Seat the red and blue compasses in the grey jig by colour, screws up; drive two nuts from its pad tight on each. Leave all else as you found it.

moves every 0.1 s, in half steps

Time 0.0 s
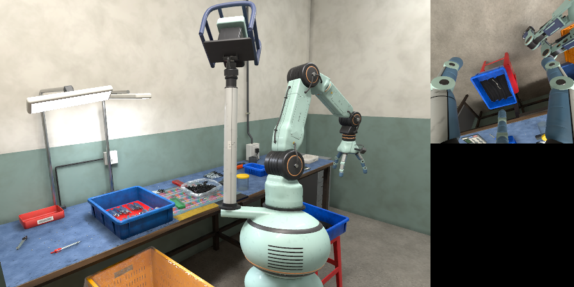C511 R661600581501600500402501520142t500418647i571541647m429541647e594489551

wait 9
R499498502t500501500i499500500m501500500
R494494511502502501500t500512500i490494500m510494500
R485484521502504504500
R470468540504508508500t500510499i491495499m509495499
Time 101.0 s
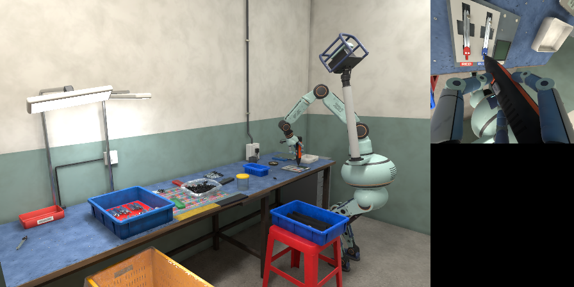C511 R660620785549584523577446535039t500473645i524513646m475513646e691506761

Rt500503499i477496490m524496490
hold
Ri477496491m523496491
hold
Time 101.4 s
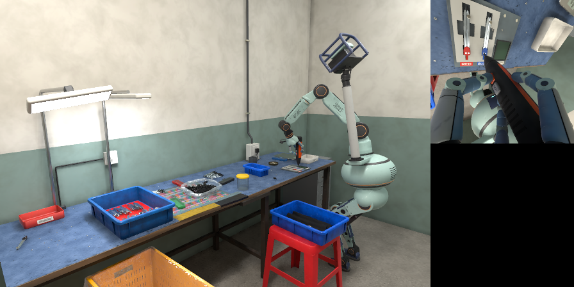C511 R660620785549584523577446535039t500473645i524513646m475513646e691506761

hold
hold
Rt500502499m524496490
hold
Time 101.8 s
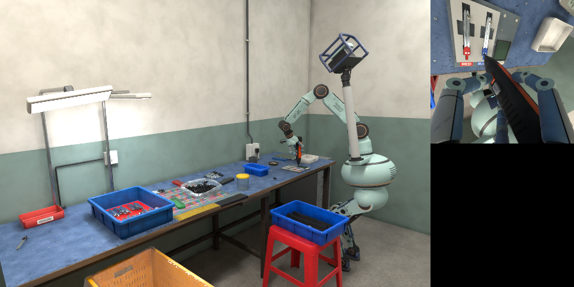C511 R660620785549584523577446535040t500472645i524513646m475513646e691506761

hold
hold
Ri477497490m523496490
hold
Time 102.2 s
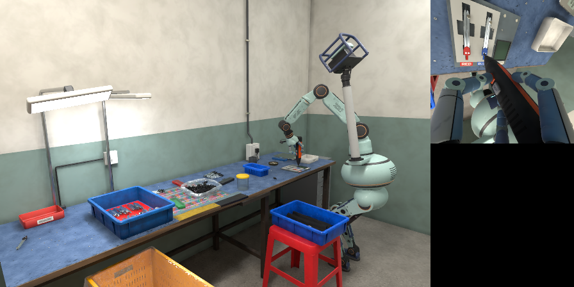C511 R660620785549584523577446535040t500472645i524513646m475513646e691506761

hold
hold
hold
Rt500502500
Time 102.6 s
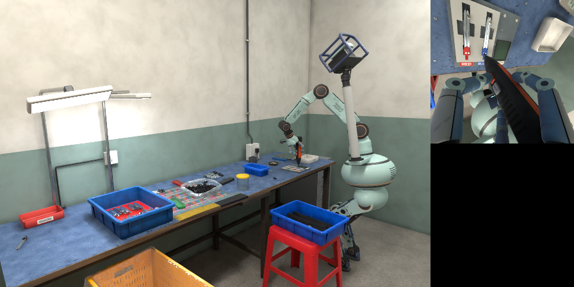C511 R660620785549584523577446535040t500472645i524513646m475513646e691506761

hold
hold
hold
hold
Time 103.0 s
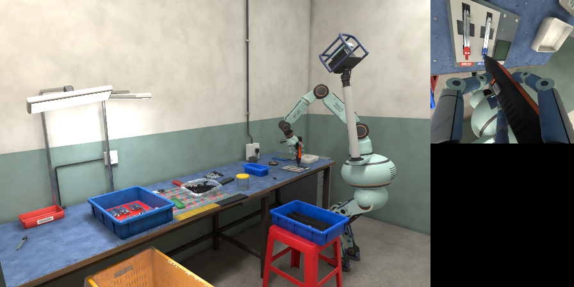C511 R660620785549584523577446535040t500472645i524513646m475513646e691506761

hold
hold
hold
hold
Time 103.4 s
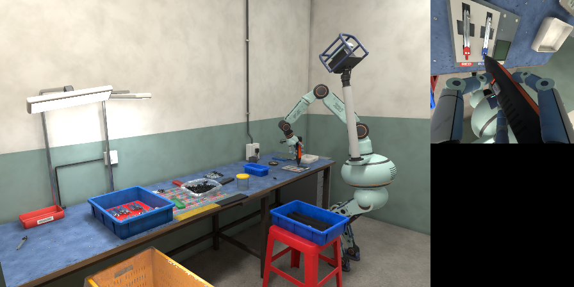C511 R660620785549584523577446535040t500472645i524513646m475513646e691506761

hold
hold
hold
hold
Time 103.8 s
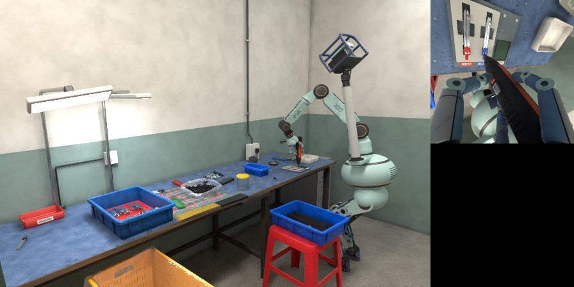C511 R660620785549584523577446535040t500472645i524513646m475513646e691506761

hold
hold
hold
hold
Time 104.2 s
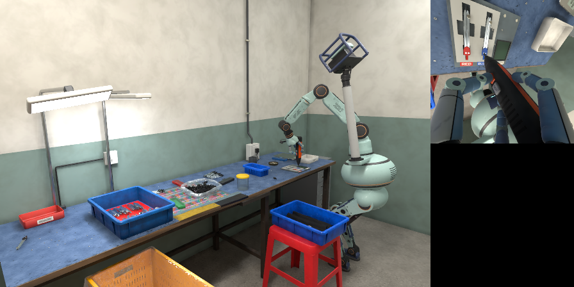C511 R660620785549584523577446535040t500472645i524513646m475513646e691506761

hold
hold
hold
hold
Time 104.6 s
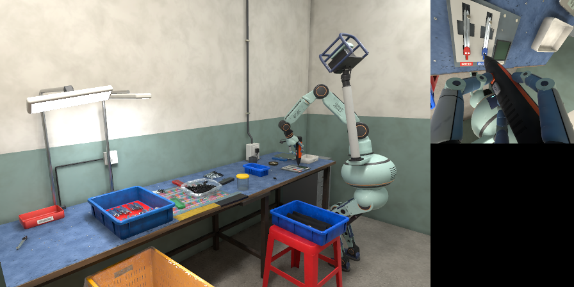C511 R660620785549584523577446535040t500472645i524513646m475513646e691506761

hold
hold
hold
hold
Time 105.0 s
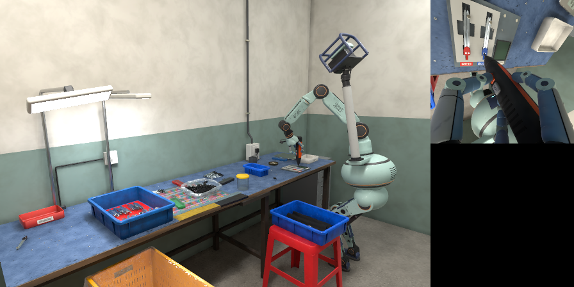C511 R660620785549584523577446535040t500472645i524513646m475513646e691506761

hold
hold
hold
hold
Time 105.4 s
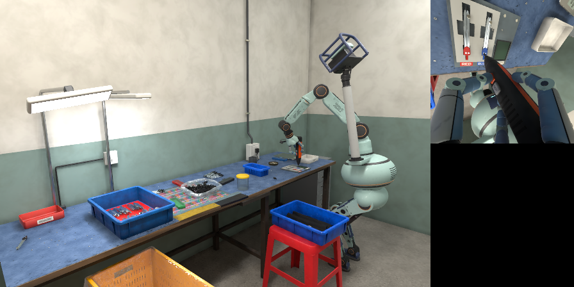C511 R660620785549584523577446535040t500472645i524513646m475513646e691506761

hold
hold
hold
hold
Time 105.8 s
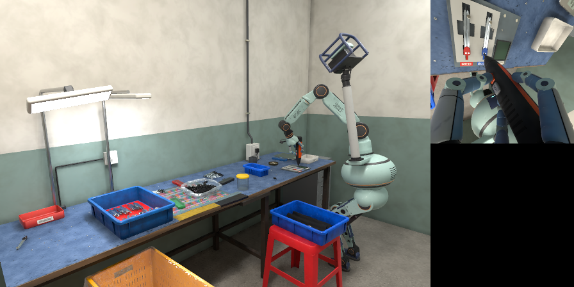C511 R660620785549584523577446535040t500472645i524513646m475513646e691506761

Ri476496490
hold
hold
hold
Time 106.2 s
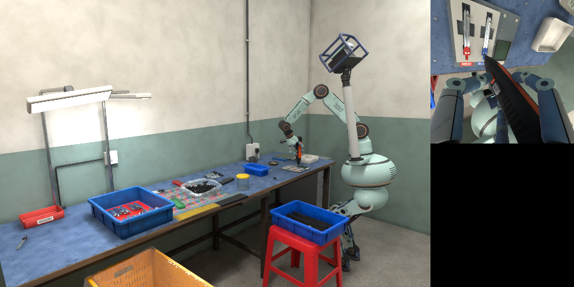C511 R660620785549584523577446535040t500472645i524513646m475513646e691506761

hold
hold
Rt500501500
hold
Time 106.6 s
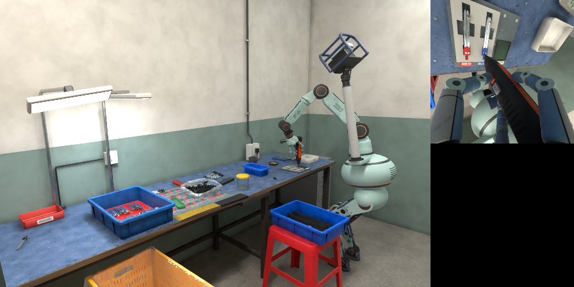C511 R660620785549584523577446535040t500472645i524513646m475513646e691506761

hold
R500500500
hold
R500500500
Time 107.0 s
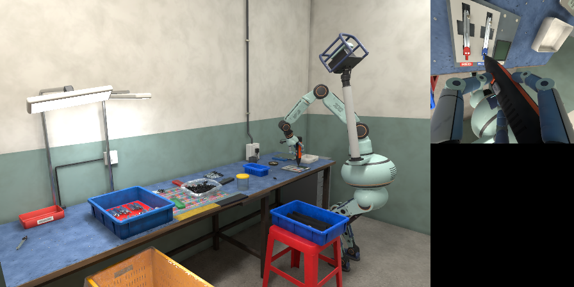C511 R660620785549584523577446535040t500472645i524513646m475513646e691506761

hold
R498500499
hold
R500500500
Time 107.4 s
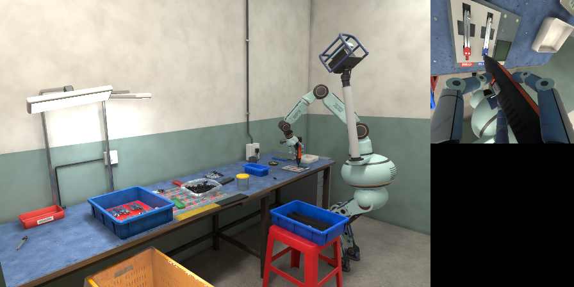C511 R660620784549584523577446535040t500472645i524513646m475513646e691507761

hold
R500500500
hold
R500502500
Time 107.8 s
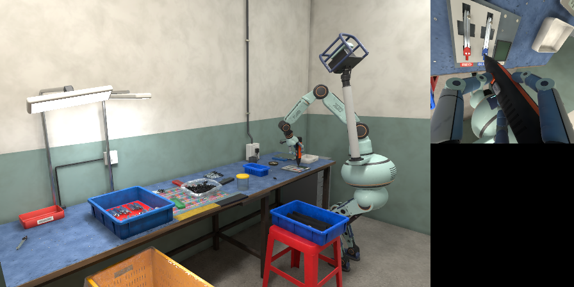C511 R660620785549584523577446535040t500472645i524513646m475513646e691507761

hold
R500502500
hold
hold
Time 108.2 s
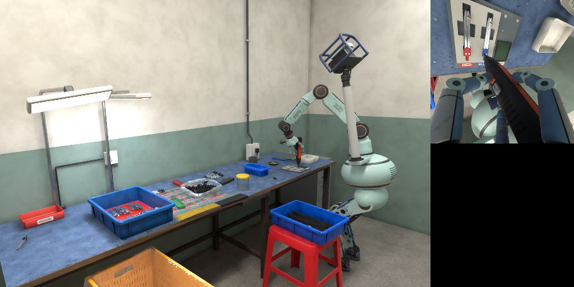C511 R660621785549584523577446535040t500472645i524514646m475514646e691507761

hold
hold
hold
hold
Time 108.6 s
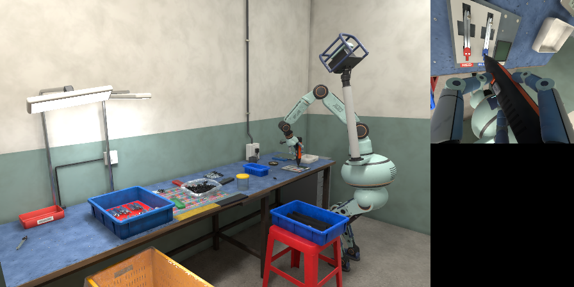C511 R660621785549584523577446535040t500472645i524514646m475513646e691507761

hold
R500500500
hold
hold
